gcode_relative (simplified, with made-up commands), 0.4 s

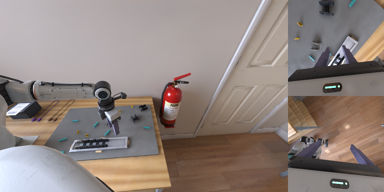R 341 -377 294, 0 0 -100, 0 -100 0, 128. L 350 367 71, 0 0 -100, -26 -97 0, 54. Base. Head 31 37. Camera 144 45 560, 68 42 -60, 52 -85 0

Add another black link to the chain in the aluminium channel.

T2 G91 G1 X67.1 Y-12.4 Z-0.3 A0.2 B0.1 C33.6 S54.3
